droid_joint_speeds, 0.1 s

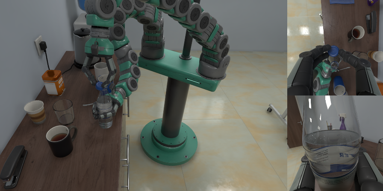R joints -23 16 26 33 -23 -29 56, 784 -45 93, 99 12 0, 12 -99 0, 1, tips 0 -11 143, 12 7 144, -12 7 144. L joints -18 18 -3 3 -10 33 140, 785 -17 265, 30 13 -94, 48 -88 4, 21, tips 0 17 144, 12 -19 146, -12 -23 146. Camera 1179 397 635, -68 -40 -61, -53 85 4

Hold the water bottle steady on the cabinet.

[0.28, 0.00, -0.10, 0.12, -0.09, -0.11, -0.06, 1.00, 0.000, 0.000, 0.000, 0.000, 0.000, 0.000, 0.000, 0.000, 0.000, -0.18, -0.02, -0.07, 0.02, -0.03, 0.13, 0.77, 0.95, 0.000, 0.000, 0.000, 0.000, 0.000, 0.000, 0.000, 0.000, 0.000]
